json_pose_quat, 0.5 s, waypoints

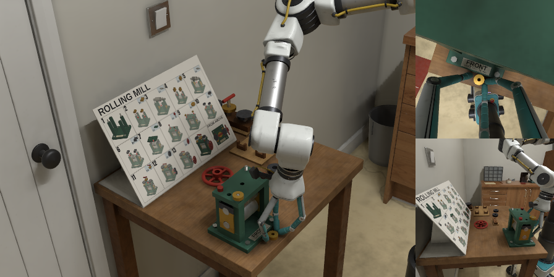R 393 44 17, 14 -10 -99, -54 -84 0, 23, tips 0 -40 199, 6 3 200, -6 3 200. Base. Camera 198 1083 972, 28 -79 -54, -95 -30 -6
{"arm": {"position": [0.393, 0.044, 0.017], "rotation": [0.026, 0.956, -0.280, 0.082], "gripper": 0.023, "thumb": [0.000, -0.040, 0.199], "index": [0.006, 0.003, 0.200], "middle": [-0.006, 0.003, 0.200]}, "base": [0.000, 0.000, 0.000]}

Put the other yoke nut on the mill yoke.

{"arm": {"position": [0.395, 0.046, 0.013], "rotation": [0.025, 0.956, -0.279, 0.083], "gripper": 0.020, "thumb": [0.000, -0.034, 0.200], "index": [0.005, 0.003, 0.200]}}
